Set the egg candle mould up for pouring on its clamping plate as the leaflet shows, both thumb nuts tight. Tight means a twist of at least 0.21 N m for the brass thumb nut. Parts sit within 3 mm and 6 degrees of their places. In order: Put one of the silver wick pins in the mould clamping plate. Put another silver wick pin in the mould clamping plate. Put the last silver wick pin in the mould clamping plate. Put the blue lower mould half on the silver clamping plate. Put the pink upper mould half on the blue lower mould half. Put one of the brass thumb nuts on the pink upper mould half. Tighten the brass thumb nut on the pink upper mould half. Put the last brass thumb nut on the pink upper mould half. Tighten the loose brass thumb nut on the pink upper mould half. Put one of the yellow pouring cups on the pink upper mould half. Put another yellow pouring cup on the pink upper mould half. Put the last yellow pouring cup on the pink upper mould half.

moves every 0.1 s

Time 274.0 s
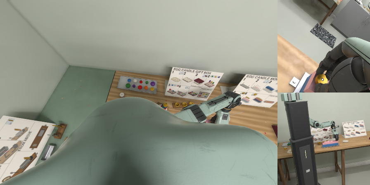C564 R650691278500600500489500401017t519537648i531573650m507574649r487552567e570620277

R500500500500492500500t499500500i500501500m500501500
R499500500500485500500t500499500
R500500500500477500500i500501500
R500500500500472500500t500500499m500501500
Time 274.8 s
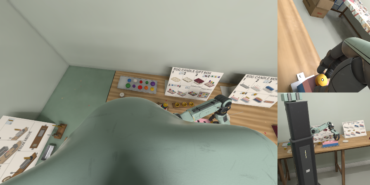C564 R650691278499600500557501418032t519530649i531580650m507581649r487550569e550640268

R499500500501464499500t500499500i500503500r500497508
R500500500500465499500t500501500m500499500r500499506
R500501500500466499500m500499500r500500504
R500501500501467500500
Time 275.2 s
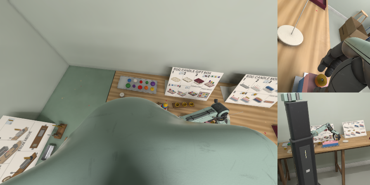C564 R650691278500600499591500460035t519529649i531584650m508583650r487548578e540648261

R500500500501468500500r500500501
R500500500501469500500r500500501
R500501500502469500500
R500501500502469500500
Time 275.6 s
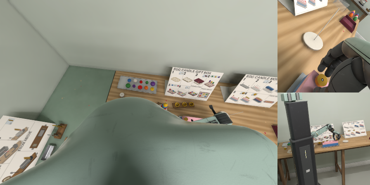C564 R650691278500600499600500507035t519529649i531584650m508583650r487548579e537649255

R500500500501469500500
R500500500501469500500
R500500499501468501500
R500500499501468501500
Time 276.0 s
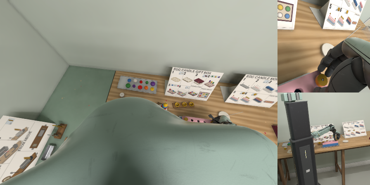C564 R650691278500600499585501553035t519529649i531584650m508583650r487548580e542648251

R501500500501468501500
R501500501501466501500
R500500500501464501500
R500500500501464501500t500502500i500496500m500497500
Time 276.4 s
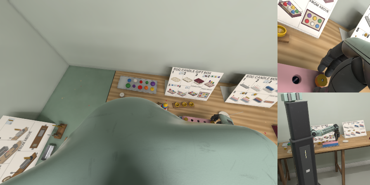C564 R650691278501600499547501589035t519529649i531584650m508583650r487548580e554640248

R500499500501467501500t500505500i500494500m500495500
R500499500501470501500i500494500m500495500
R499499500501471501500t500504500i499498500m500495500
R499499500500474501500t500504500m500495500
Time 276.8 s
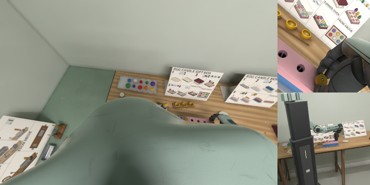C564 R650691278500600500500500600025t520534649i531578650m508578650r487548580e569628247

R500499500500479501500t500504500m500495500
R500499500500487501500t500499500m500495500
Rt499504499i500496499m500498499
R500500500500505500500t500512497i500492498m500495497r500500497
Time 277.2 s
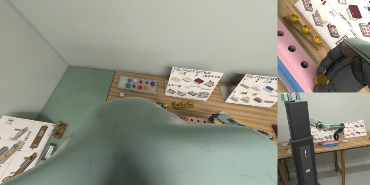C564 R650691278500600500479500598023t520534649i530578650m508574651r487548580e577618248

R500500500500514500500t500514496r500500496
R499499500500521500500t500508498i500497499m500497498
R499499500500526500500t500509497m500496498r500500496
R500499501500528500500t502511497i499497499m500494498
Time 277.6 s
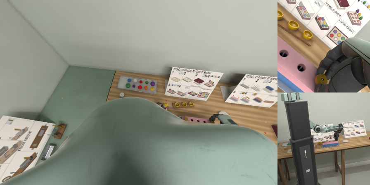C564 R650691278499600500508500600019t519536648i531574649m508575650r487548575e567630247

R499499501500529500500t502514496i499495498m500493497r500500497
R499499501500533499500t503516496m499492497r500501497
R500499501500536499500t503517495i499494498r500501497
R500499501500536500500t504517495r500501497
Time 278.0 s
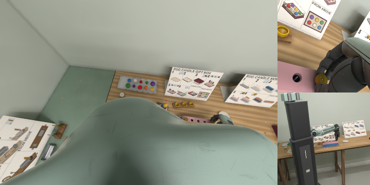C564 R650691278499600500555500584018t519537648i531574649m508574649r487549571e552642248

R500499501499534500500t503518495i499493499m500492497r500501497
R500499501499533499500t504518495
R500499501500532499500
R500499501500532499500i498493498m500492497r500502499
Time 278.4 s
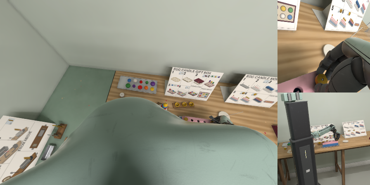C564 R650691278499600501589500546017t519537648i531574650m508574649r487550568e541648251

R500500501499531500500
R500500501499531500500
R500500501499532500500
R500500501499531500500
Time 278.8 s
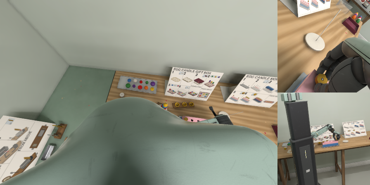C564 R649691278499600501600501499017t519537648i530574650m508573649r487552568e537650255

R501500501499531500500
R501500501499532500500
R501500501499533500500
R501500501499534501500
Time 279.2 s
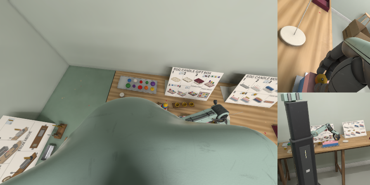C564 R650691278500600501588500452017t519537648i530574650m508573649r487552568e540647261

R501500501499536501500
R501500501499537501500
R501500500499538501500
R501500500499535501500
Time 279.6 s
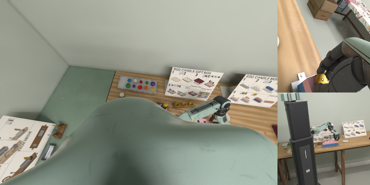C564 R650691278500600501549501413017t519537648i530574650m508573649r487552568e552639270

R500500500499532501500
R501500500499530501500
R501500500500528501500
R500499500500524501500
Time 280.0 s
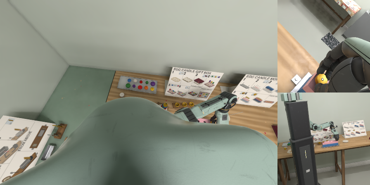C564 R650691278500600500505500400017t519537648i530574650m508573649r487552568e565626276

R500499500500517501500
R500499499500508501500
hold
hold
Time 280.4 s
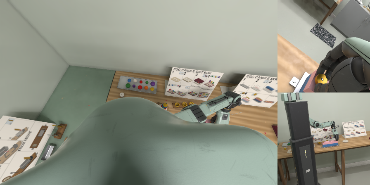C564 R650691278500600500489500401017t520537648i530574650m508573649r487552568e570620277

R500500500t502511497i499495498m500496498
R500500500500498500500t500502500i500499500m500499500
R500500500500492500500t500499500i500501500m500501500
R500500500500485500500
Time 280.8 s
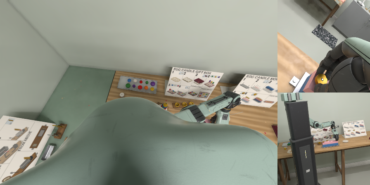C564 R650691278500600500495500400020t519536649i531575650m508574650r487552568e568622277

R500500500500478500500t500499500i500501500m500501500
R500500500500472500500i500501500m500501500
R500500500500470499500t500496500i500504500m500504500
R500500500500469499500t500493500i500507500m500509500r500498505
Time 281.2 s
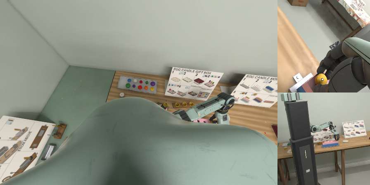C564 R650691278499600500533500406023t520534649i531577650m507576650r487552568e556635272

R500501499500465500500t500493500m501510500r500497508
R500501499500463500500t500497500m501505500r500497508
R499500500501464499500r500499506
R499500500501465499500t500501500r500499504
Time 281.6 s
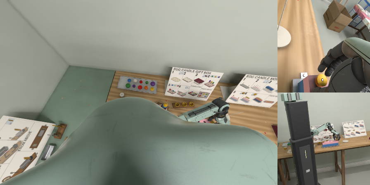C564 R650691278499600500578500437036t519528649i531583650m508584650r487549576e544645264

R500501500501465499500m500499500r500500503
R500501500501467500500
R500500500501469500500r500500501
R500500500501469500500
